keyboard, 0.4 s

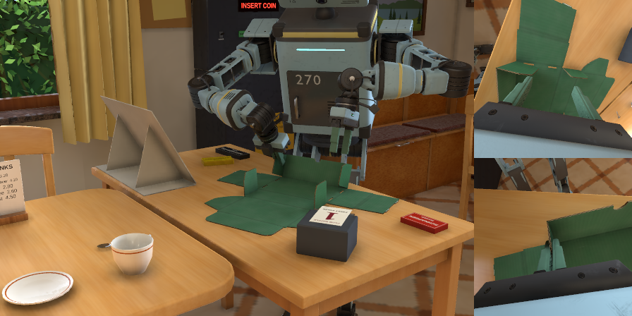R 141 477 1738, 33 82 46, 82 -1 -58, 2. L 304 391 1549, -15 96 -22, -55 -27 -79, 78. Base. Camera 541, 0 26 97, 100 1 0

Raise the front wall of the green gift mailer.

R> a9 f6 s13 i13 l9 x2 L> f20
